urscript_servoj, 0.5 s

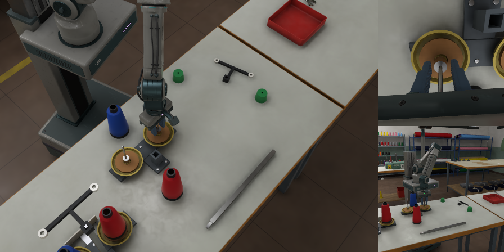R joints -9 48 -43 112 50 41 128, 494 -190 68, 0 -1 -100, -22 -97 1, 31. Torso joints 537. Base. Camera 911 -770 1264, -23 46 -86, 89 46 0
servoj([-0.1624, 0.8407, -0.7480, 1.9485, 0.8792, 0.7096, 2.2379])
rq_move(184)
set_torso([0.537])
set_base([0.000, 0.000, 0.0000])

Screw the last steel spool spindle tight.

servoj([0.0329, 0.7370, -0.4859, 1.9541, 0.6036, 0.5881, 1.2897])
set_base([0.000, 0.000, 0.0001])
